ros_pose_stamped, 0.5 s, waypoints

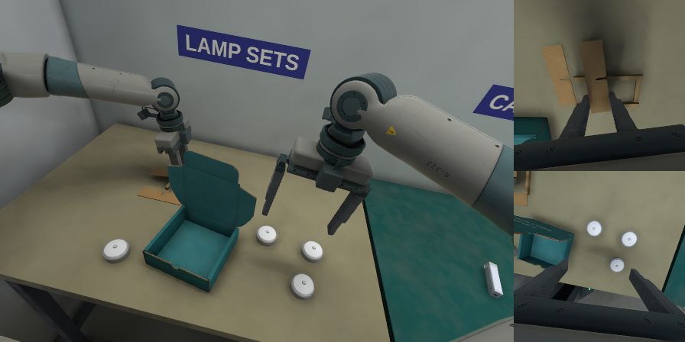R 440 -307 199, 0 11 -99, 0 -99 -11, 128. L 663 36 42, 2 -15 -99, 100 1 2, 39. Camera 85 -230 585, 77 5 -63, 17 -98 13
right_pose: {position: {x: 0.4401, y: -0.3070, z: 0.1994}, orientation: {x: -0.999, y: -0.001, z: 0.001, w: 0.054}}
right_gripper: {position: 0.1280}
left_pose: {position: {x: 0.6632, y: 0.0358, z: 0.0417}, orientation: {x: 0.703, y: 0.707, z: -0.048, w: 0.060}}
left_gripper: {position: 0.0392}

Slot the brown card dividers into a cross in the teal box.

right_pose: {position: {x: 0.5770, y: -0.2269, z: 0.2074}, orientation: {x: -0.958, y: 0.002, z: 0.002, w: 0.286}}
right_gripper: {position: 0.0277}
left_pose: {position: {x: 0.6895, y: 0.0129, z: 0.1058}, orientation: {x: 0.889, y: 0.413, z: -0.080, w: 0.180}}
left_gripper: {position: 0.0350}
